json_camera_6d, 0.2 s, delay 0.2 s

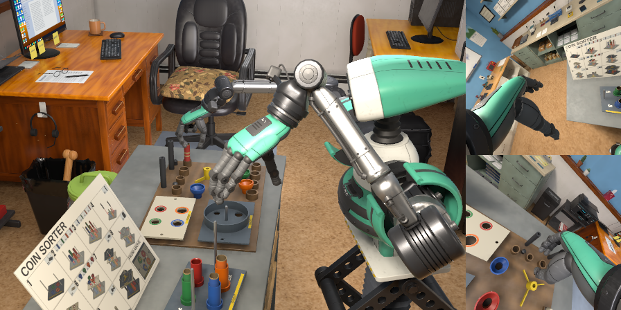R -133 -38 1858, 0 90 44, -99 -6 13, 35, tips 15 22 124, 24 72 125, 6 72 125, -10 40 66, -21 39 59. L 24 54 994, -1 89 46, 93 -16 33, 96, tips 15 12 123, 21 -106 124, 4 -106 125, -13 -107 122, -28 -104 102. Base. Camera 977, 1 -89 -45
{"right": {"position": [-0.133, -0.038, 1.858], "rotation": [-0.149, 0.437, -0.887, -0.989, -0.064, 0.135], "gripper": 0.035, "thumb": [0.015, 0.022, 0.124], "index": [0.024, 0.072, 0.125], "middle": [0.006, 0.072, 0.125], "ring": [-0.010, 0.040, 0.066], "little": [-0.021, 0.039, 0.059]}, "left": {"position": [0.024, 0.054, 0.994], "rotation": [-0.368, -0.429, 0.825, 0.930, -0.159, 0.332], "gripper": 0.096, "thumb": [0.015, 0.012, 0.123], "index": [0.021, -0.106, 0.124], "middle": [0.004, -0.106, 0.125], "ring": [-0.013, -0.107, 0.122], "little": [-0.028, -0.104, 0.102]}, "base": [0.000, 0.000, 0.000]}

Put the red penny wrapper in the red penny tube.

{"right": {"position": [-0.154, -0.074, 1.957], "rotation": [-0.169, 0.439, -0.882, -0.986, -0.078, 0.150], "gripper": 0.035, "thumb": [0.015, 0.021, 0.124], "index": [0.024, 0.072, 0.125], "middle": [0.006, 0.072, 0.125], "ring": [-0.010, 0.040, 0.066], "little": [-0.021, 0.039, 0.059]}, "left": {"position": [0.024, 0.054, 0.994], "rotation": [-0.368, -0.428, 0.825, 0.930, -0.159, 0.332], "gripper": 0.096, "thumb": [0.015, 0.012, 0.123], "index": [0.021, -0.106, 0.124], "middle": [0.004, -0.106, 0.125], "ring": [-0.013, -0.107, 0.122], "little": [-0.028, -0.104, 0.102]}, "base": [0.000, 0.000, 0.000]}
